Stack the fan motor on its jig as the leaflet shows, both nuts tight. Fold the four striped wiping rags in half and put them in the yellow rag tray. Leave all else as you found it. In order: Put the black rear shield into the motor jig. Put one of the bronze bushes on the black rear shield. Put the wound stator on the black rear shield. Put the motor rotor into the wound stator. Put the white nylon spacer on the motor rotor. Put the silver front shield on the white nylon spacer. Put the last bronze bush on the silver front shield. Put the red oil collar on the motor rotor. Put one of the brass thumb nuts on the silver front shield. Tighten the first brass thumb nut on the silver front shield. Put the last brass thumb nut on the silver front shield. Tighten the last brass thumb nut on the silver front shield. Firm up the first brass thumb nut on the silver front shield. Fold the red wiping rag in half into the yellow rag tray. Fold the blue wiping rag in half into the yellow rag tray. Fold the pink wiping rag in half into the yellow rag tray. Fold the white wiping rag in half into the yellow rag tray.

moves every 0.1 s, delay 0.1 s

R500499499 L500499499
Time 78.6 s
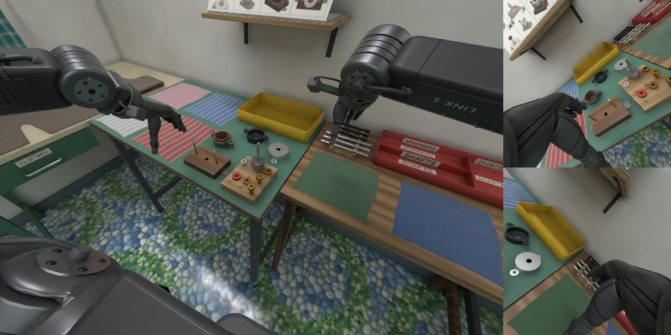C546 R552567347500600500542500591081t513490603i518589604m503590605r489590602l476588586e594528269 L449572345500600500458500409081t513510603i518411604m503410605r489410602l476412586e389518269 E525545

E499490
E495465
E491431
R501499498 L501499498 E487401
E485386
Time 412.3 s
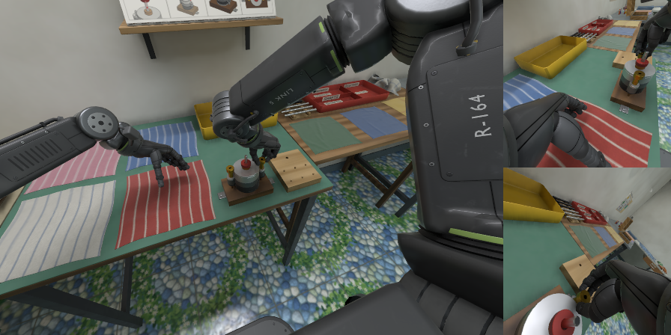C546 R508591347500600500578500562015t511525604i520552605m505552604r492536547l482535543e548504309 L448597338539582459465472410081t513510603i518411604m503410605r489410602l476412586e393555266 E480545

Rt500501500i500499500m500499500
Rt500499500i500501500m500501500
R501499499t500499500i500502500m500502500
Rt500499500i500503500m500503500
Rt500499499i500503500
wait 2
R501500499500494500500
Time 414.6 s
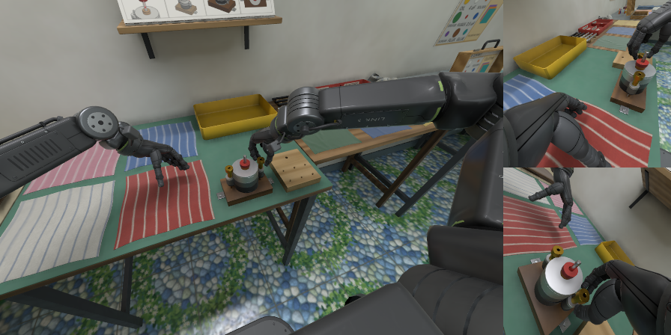C546 R508590346501600499426501568024t512521604i519558605m506558605r492533555l482533550e595532308 L448596338539583459465472410081t513510603i518411604m503410605r489410602l476412586e392555265 E480545

R499499499
hold
hold
hold
hold
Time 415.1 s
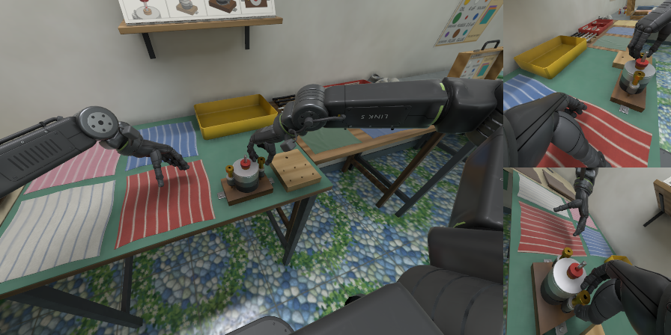C546 R508590346499600500415500552024t512521604i520557605m506558605r492533555l482533550e597534308 L448596338539583459465472410081t513510603i518411604m503410605r489410602l476412586e392555266 E480545

R500499499t500505500i500496500m500496500
hold
Ri500496500m500496500
Rt500499500i500496500m500496500
Ri500496500m500498500
Rt501507498i500498499m500498499
Rt501514496i499496498m499495498r500500498l500500498
Rt502520494i499493497m499493497
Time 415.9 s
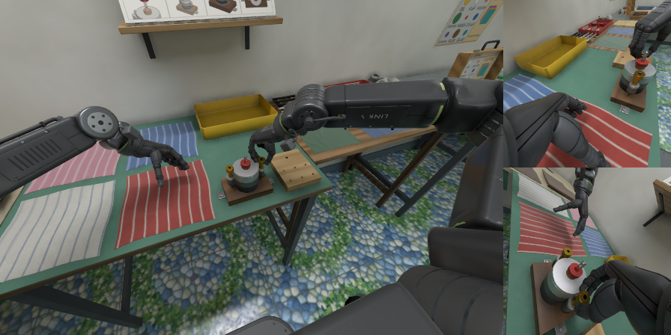C546 R508590346499600500415500552017t512523604i520553605m506553605r492533555l482533550e597534308 L448596338539582459465472410081t513510603i518411604m503410605r489410602l476412586e393555266 E480545

R500499499500503500500t502518495r500500497l501500498
R499499499500510500500i499492498m500492497l501500498
R499499499500519499500r500500498
R499499499500528499500r500500498l500500498
R500499500500534499500r500500498l500500498e491497507
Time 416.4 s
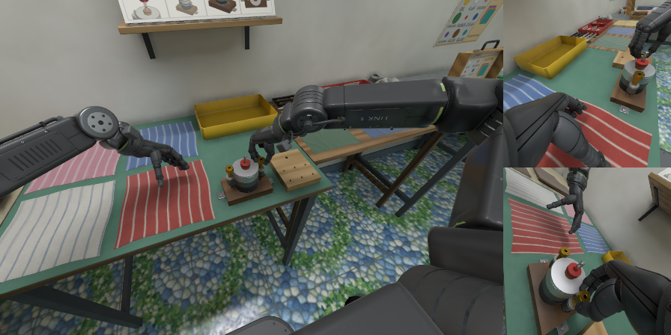C546 R508590346500600500421500562014t512526604i520552605m505553605r492533552l483533547e596534308 L448596338539583459465472410081t513510603i518411604m503410605r489410602l476412586e392555266 E480545

R500499500500537500500
R500499500501539500500r500500498l500500498
R500499500501539500500
R499499500501539500500e472485513
R500499500501539500500r500501499l500501499
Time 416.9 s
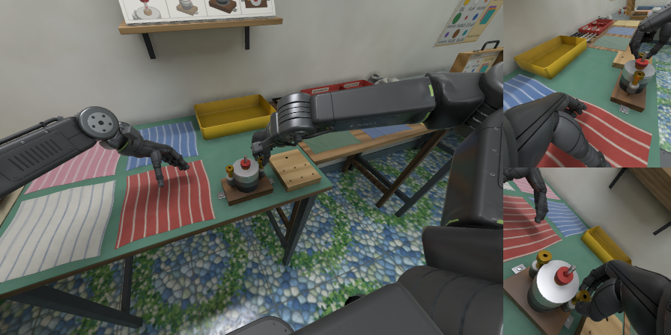C546 R508590346500600499460501592014t513525604i520552605m505553605r492533549l482533544e592532311 L448596338539583459465472410081t513510603i518411604m503410605r489410602l476412586e393555266 E480545

R500499500501539500500e464477511
R500499500500539500500e460470508
R500499500500539500500e455465505
R500499500500540499500t501517494r499501499l500501499e451463502
R501499500500540499500e449463498
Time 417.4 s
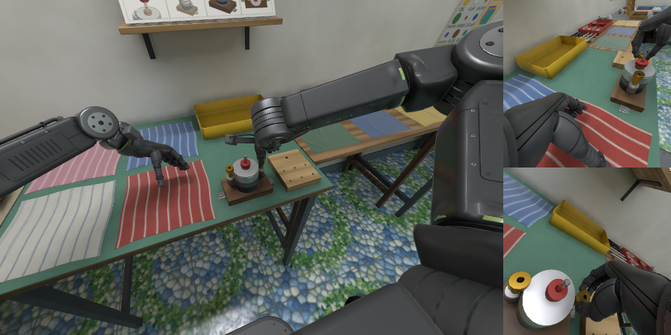C546 R508591347499600499510501599014t512525605i520552605m505552605r492534548l482534544e579523315 L448597338539583459465472410081t513510603i518411604m503410605r489410602l476412586e393555266 E480545

R501499500501540499500e448465495
R501499500501539499500e448467492
R501499499500539499500e448471491
R501499499500537500500t503518494m500493497r500501499e452476490
R501499499500533500500e458482490
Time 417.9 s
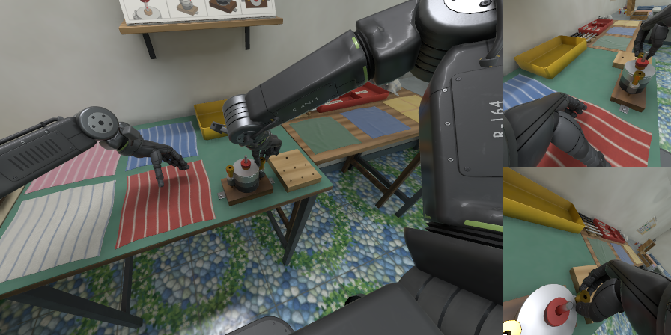C546 R508591347500600499559501581014t511525604i520551605m505552605r491535548l482535543e560510313 L448597338539582459465472410081t513510603i518411604m503410605r489410602l476412586e393555266 E480545

R501499500501524500500e468488492
R501499500501515500500
R501499500500507500500
hold
hold
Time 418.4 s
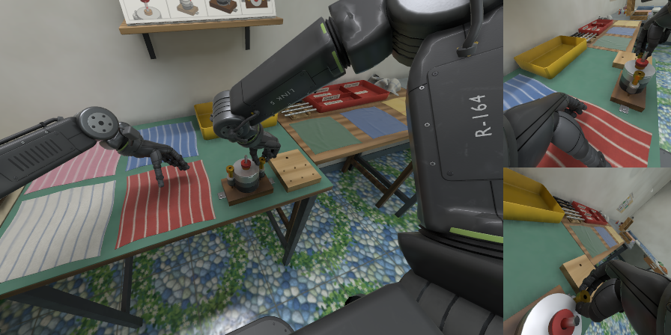C546 R508591347500600500578500563014t512525604i520551605m506553605r491536547l482535543e549505310 L448597338539582459465472410081t513510603i518411604m503410605r489410602l476412586e393555266 E480545

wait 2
Rt502509498i499497499m499496499
Rt500499500i500499500m500499500
Ri500501500m500501500
Rt500499500i500502500m501502500
Rt500499500i500503500m500503500
Rt500498500i500503500m500503500
hold
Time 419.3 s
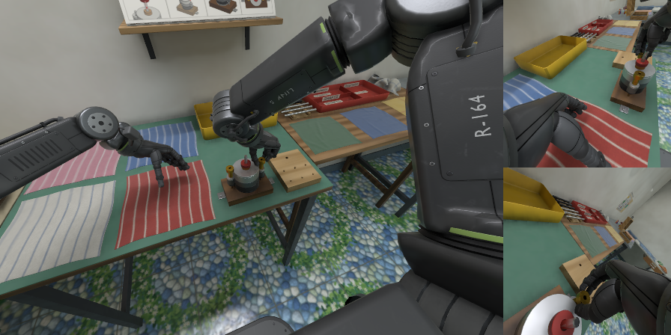C546 R508591347500600499578501562020t511522605i520554605m506555605r491536547l482535543e549505310 L448597338539582459465472410081t513510603i518411604m503410605r489410602l476412586e393555266 E480545

hold
Rt501500500i500502500m500501500r500498502l500499502
Rr500498505l500499504
R501499499500494500500r500499504e498496497
R501499499500485500500t501500500r500500503
R501499499500472500500r500500502l501499504
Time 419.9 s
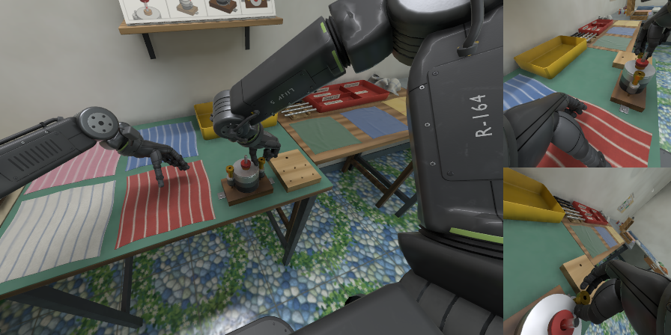C546 R508591347500600499576501564024t512521605i520557605m506557605r492534551l482534546e549504310 L448597338539582459465472410081t513510603i518411604m503410605r489410602l476412586e393555266 E480545

R501500499500459500500
R500500498500450500500r500500502l501499502e547509501
R499500498500445501500r500500502l500500501e565526508
R499499498500443501500e577544512
R500499498501442501500r500500502e581558511
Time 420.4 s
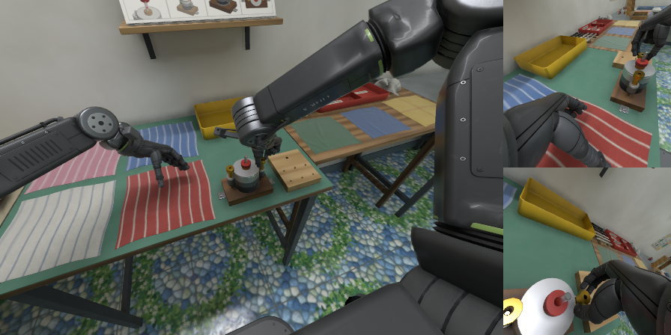C546 R508591347500600498529501596024t513521605i520557605m506557605r492534554l482532549e561505309 L448597338539582459465472410081t513510603i518411604m503410605r489410602l476412586e393555266 E480545

R501499499501442501500e578566506
R502499499501442501500e569567500
R502499500501443501500
R503499500501443502500
R502499500501446502500
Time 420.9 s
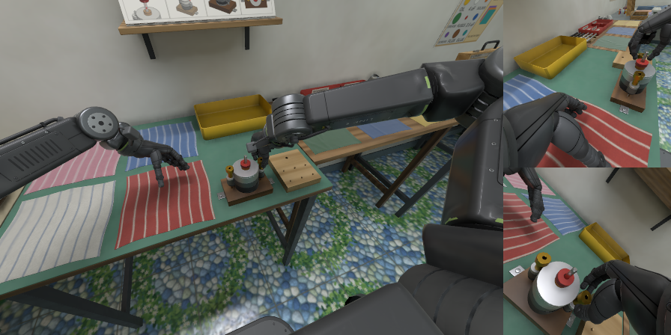C546 R507591346501600499454502589024t513521605i520557605m506557605r492534555l482533550e588527311 L448597338539583459465472410081t513510603i518411604m503410605r489410602l476412586e392555266 E480545

R500498499501452502500
R498498498501464502500
R497498497501478502500
R499499499
hold
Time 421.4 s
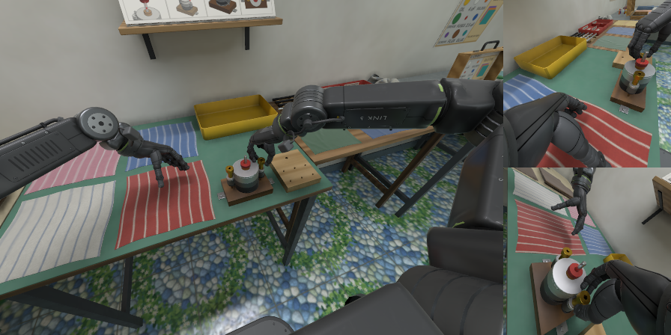C546 R507591346500600500416500554024t513521605i520557605m506557605r492534555l482533550e597534308 L448597338539583459465472410081t513510603i518411604m503410605r489410602l476412586e393555266 E480545

hold
hold
hold
Rt500506500i500496500m500495500
hold
Ri500496500m500495500
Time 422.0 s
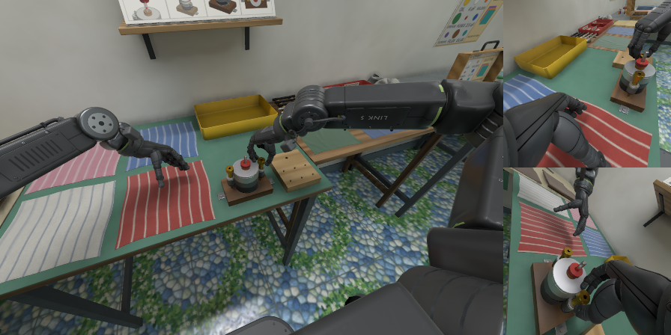C546 R508591346499600500415500552022t513522605i520557605m506557605r492534555l482533550e597535308 L448597338539582459465472410081t513510603i518411604m503410605r489410602l476412586e392555266 E480545

Rt500500499i500496500m499500500
Ri500495500
Rt500506499i499499500m500497499
Rt501513497i499497499m500494498r500500498l500500499
Rt501514497m500494498l501500498
R500499499500504500500t501511497r500500497
R499499499500510499500t501512497i499495498l501501498
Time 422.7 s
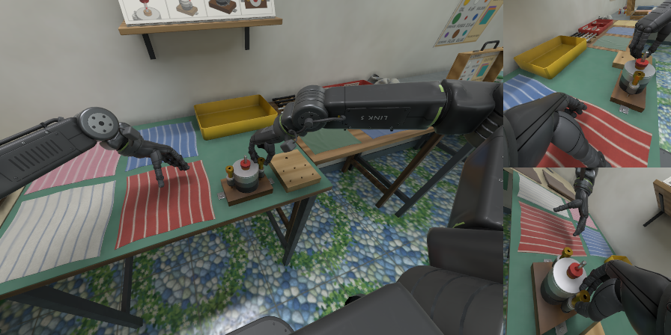C546 R508591346499600500415500552016t513525605i520553605m505553605r492534554l482533549e597535308 L448597338539583459465472410081t513510603i518411604m503410605r489410602l476412586e392555266 E480545

R499499499500519499500t501514496i499494498m500493498r500500498l501500498
R499499499500528499500r500500498
R500499499500534500500m500493497r500500498l500500498
R500499500500537500500t502515495r500500498l500500498e484487507
R500499500501538500500t503517494i498493497m499491496r500500498
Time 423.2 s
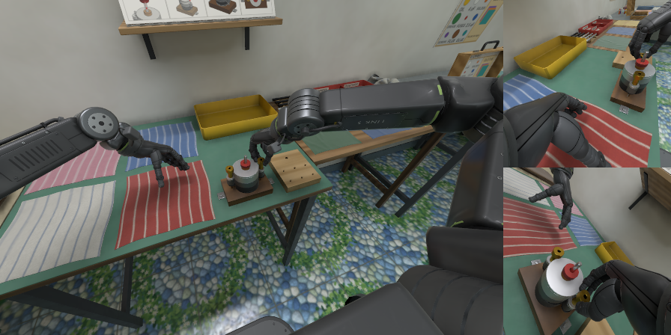C546 R508591346500600499434501575015t512525605i520552605m506553605r492534551l483533546e595533309 L448597338539582459465472410081t513510603i518411604m503410605r489410602l476412586e392555266 E480545

R500499500501539500500t503519493r500500498l500500498
R500499500501539500500t503519494r500501498l500501499
R500499500501539500500t502518494i499492498l500501499
R500499500500539500500e465481512
R500499500500539500500e460473509
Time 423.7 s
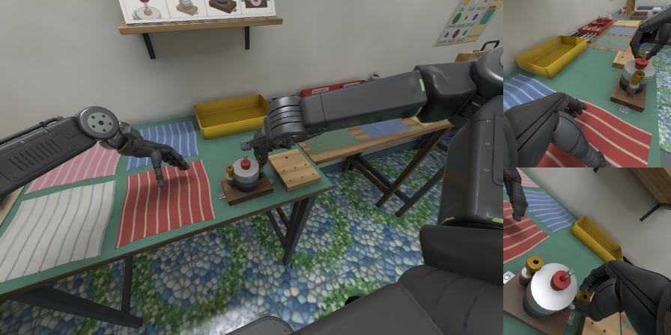C546 R508591346500600499480501598014t513526604i520552605m505552605r492534548l482534544e587528313 L448596338539583459465472410081t513510603i518411604m503410605r489410602l476412586e393555266 E480545

R500499500500540500500e455466505
R500499500501540499500r500501499l500501499e451464502
R501499500501540499500e449464498
R501499500500539499500e448465494
R501499500500539499500e447468492
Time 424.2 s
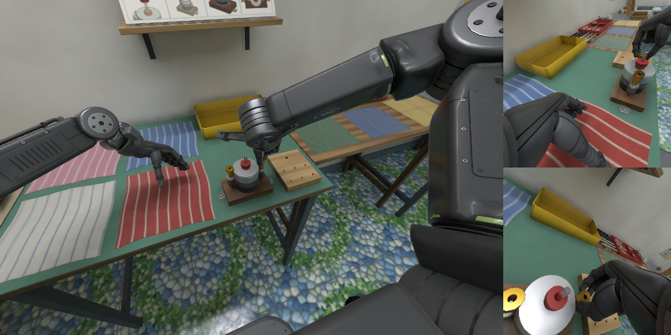C546 R508591347500600500531500595014t512525604i520552605m505552605r492535547l482535543e571517315 L448597338539582459465472410081t513510603i518411604m503410605r489410602l476412586e393555266 E480545

R501499500500539499500e447472490
R502499500500537500500e451477489
R502499500500533500500e457482489
R502499500500525500500
hold
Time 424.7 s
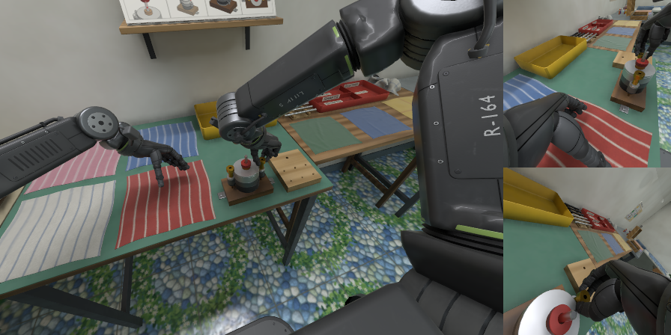C546 R508591347500600500572500570014t512525604i520552605m505552605r492535547l482535543e553506311 L448597338539582459465472410081t513510603i518411604m503410605r489410602l476412586e393555266 E480545

hold
R501499499500503500500
hold
hold
hold
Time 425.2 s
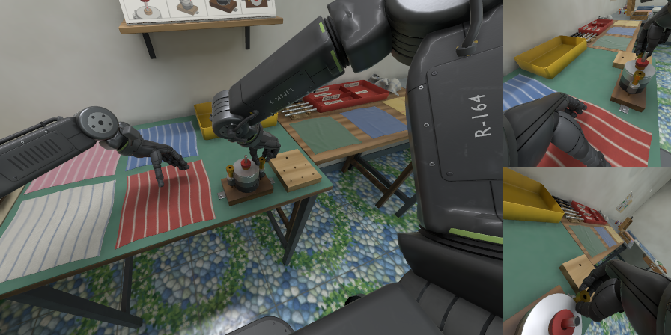C546 R508590346500600500578500562014t512525605i520552605m505552605r492535547l482535543e548504310 L448596338539582459465472410081t513510603i518411604m503410605r489410602l476412586e393555266 E480545

Rt504519494r499501499
Rt503515496i499495498m500494498
Rt501505499i500498499m500498499r500501500
Rt499499500i500501500m500501500r501499501
Ri500501500m500501500
Rt500498500i500502500m500502500r500499500
Rt500498500i500503500m500503500
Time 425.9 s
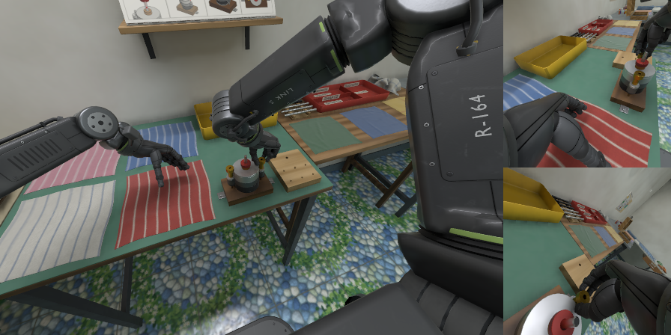C546 R508590346500600500578500562018t512523605i520553605m505554605r492535548l482535543e548504309 L448596338539582459465472410081t513510603i518411604m503410605r489410602l476412586e393555266 E480545

Rt500497500i500503500m500503500
hold
Ri500502500r500500502l500499501
Rt501500500m500501500r500499503l500498504
R501500499500498500500r499501504l500499503e498498499
R501500500500489500500r500499505l501498503
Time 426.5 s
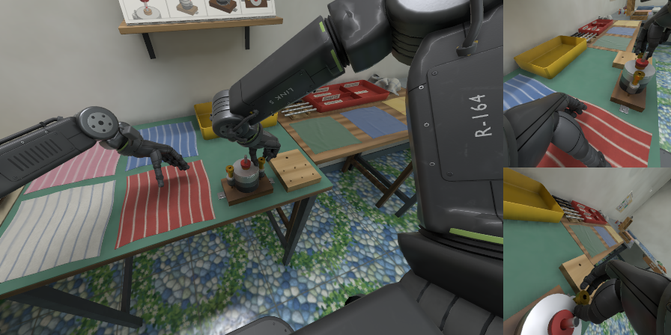C546 R508590346500600500578500562024t512520605i521557605m505557605r492535549l482534544e548504309 L448596338539582459465472410081t513510603i518411604m503410605r489410602l476412586e393555266 E480545

R501499500500478500500l501500504
R501499499500465500500
R500499499500454500500r500500502e540503499
R500500498500447501500l500500501e555514503
R499500498500444501500e569531509
